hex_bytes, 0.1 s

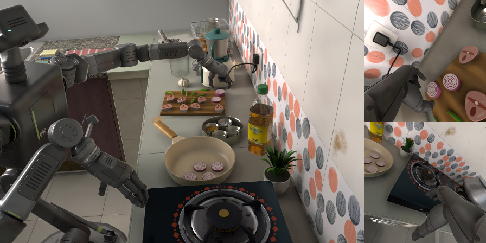R -198 646 670, 0 100 0, 98 0 -20, 96, tips 15 -12 123, 21 106 124, 4 106 125, -13 107 122, -28 104 102. L 126 775 1484, 5 98 20, -97 0 24, 39, tips 15 -10 124, 15 -84 125, 7 -44 74, -10 -41 66, -21 -39 60. Base. Camera 1631, -4 54 84, 100 7 0

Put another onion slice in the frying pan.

8008008008008008000008008008008008008008008008008008008008008008008137FA861800800800AB18007E180080081F800800800800800800800800800800800800800
